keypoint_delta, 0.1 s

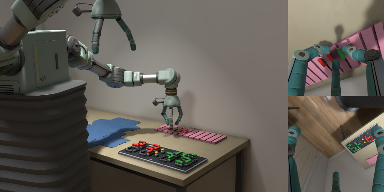R -118 83 1158, 0 100 0, 35 0 94, 142, tips 0 -82 147, 71 41 147, -71 41 147. L 126 523 1788, 0 100 -1, -76 1 65, 31, tips 0 23 147, 20 -12 146, -20 -12 146. Base. Camera 590, -1 21 98, 100 3 0

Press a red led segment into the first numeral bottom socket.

R500500500 L497509539504500498497500504t500499499i500500499m500500500 B500500500
